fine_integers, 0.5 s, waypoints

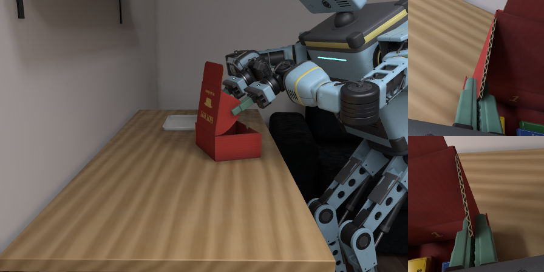R 579 -103 156, 85 0 -52, 0 -100 0, 2. L 579 101 157, 86 -1 -52, -1 -100 0, 2. Base. Camera 1072 1325 404, -30 -92 -24, -95 31 -1
57910,-10340,15569,27394,-68,15355,202,57930,10082,15684,27316,-91,15425,194,0,0,0

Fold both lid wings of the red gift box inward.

55900,-9822,13204,24523,-770,19607,44,55915,9700,12955,24683,645,19635,48,5,16,-1
